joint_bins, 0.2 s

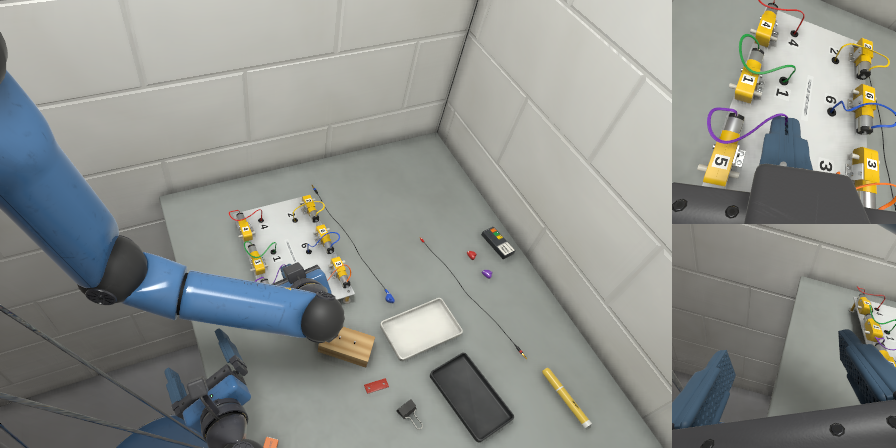R joints -33 -21 93 79 -59 57, 223 103 121, -9 95 -31, 90 21 37, 94. L joints -26 5 76 -48 -102 121, 427 229 90, 4 79 -62, 99 6 13, 1. Torso joints 830. Base. Camera 238 -298 983, 29 54 -79, 92 -38 8

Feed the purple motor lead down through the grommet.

128 128 128 128 128 128 255 125 128 123 125 131 138 0 128 128 128 128
